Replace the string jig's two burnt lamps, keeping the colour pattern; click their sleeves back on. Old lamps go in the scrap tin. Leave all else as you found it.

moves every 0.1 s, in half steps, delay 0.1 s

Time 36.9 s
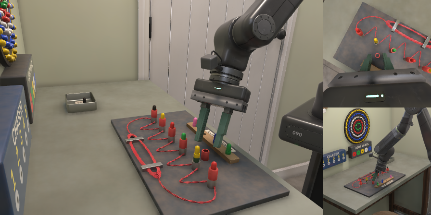C521 R523567370477591465417500556033e586437404

R497528496
R498520498
R502510500
R502502500
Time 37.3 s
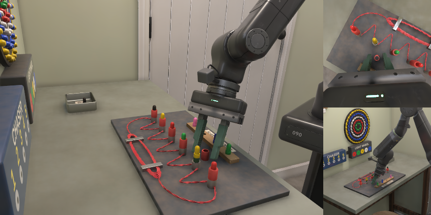C521 R522572369477591465417500556033e583439402

hold
R502498500500500502467
hold
hold
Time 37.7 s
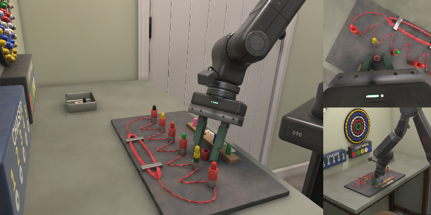C521 R522573369476590465417500556033e583439402

hold
hold
hold
hold
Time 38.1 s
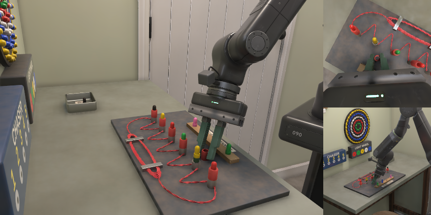C521 R522573369476590465417500556016e583439402

hold
R502486500
R500472500
R500446498
R497430492
R484438472
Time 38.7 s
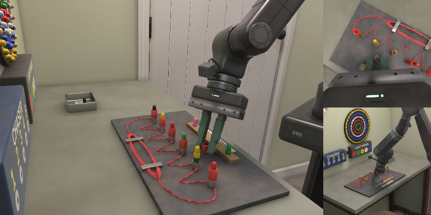C521 R521565368476590465417500556016e589435405

R472462456
R474484456
R484496470
R492500487
